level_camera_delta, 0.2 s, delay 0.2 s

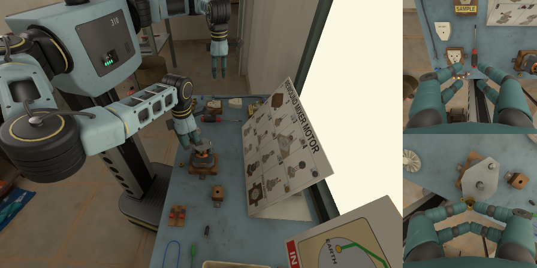R -83 477 442, 0 100 0, 42 0 -91, 8, tips 19 -12 110, 19 12 110, -19 5 107, -19 -6 107. L 48 369 736, 0 100 0, -10 0 -99, 25, tips 19 21 131, 19 -21 131, -19 -21 131, -19 21 131. Base. Camera 619, -5 70 71, 100 7 0

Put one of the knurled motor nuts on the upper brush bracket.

R500507499500500500492t500507495i500488491m500494496r500506496 L500500500500500500499t500500500i500500501m500500500r500499501 B500500500
